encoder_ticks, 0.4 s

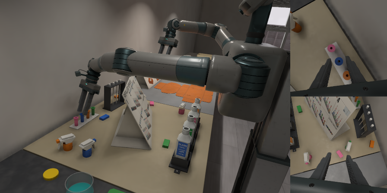R joints 136 69 -126 113 -63 74 150, 527 -360 314, 13 32 -94, 93 -38 0, 47. L joints 90 2 -114 45 -92 80 -68, 805 118 74, 13 31 -94, 92 -38 0, 44. Torso joints 748. Base. Camera 171 917 563, 31 -88 -36, -93 -36 9
3601,2832,616,3333,1331,2888,3757,47,3069,2072,753,2558,1003,2959,1276,44,748,0,0,2048

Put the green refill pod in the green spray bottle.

3601,2832,616,3333,1331,2888,3757,47,3056,2069,749,2553,994,2945,1282,44,748,0,0,2048
